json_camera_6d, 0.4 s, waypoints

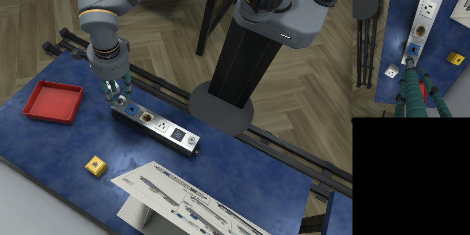R -187 -71 757, -8 48 87, 52 77 -38, 46. Camera 751, 8 -48 -87
{"arm": {"position": [-0.187, -0.071, 0.757], "rotation": [0.850, -0.423, 0.315, 0.521, 0.766, -0.377], "gripper": 0.046}}

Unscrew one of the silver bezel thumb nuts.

{"arm": {"position": [-0.189, -0.065, 0.776], "rotation": [0.849, -0.423, 0.317, 0.522, 0.765, -0.377], "gripper": 0.035}}
